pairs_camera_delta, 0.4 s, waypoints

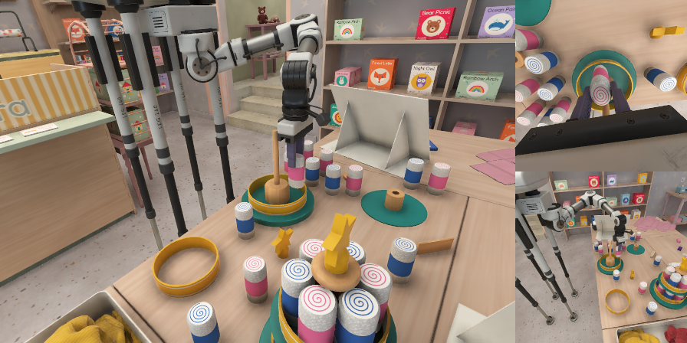R 104 -32 745, 6 87 49, -57 43 -70, 33. Base. Camera 1274, -6 -87 -49

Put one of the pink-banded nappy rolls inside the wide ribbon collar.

position x=-4 y=+19 z=+15 grip=-3 | base forward=+0 left=+0 turn_left=+0.0
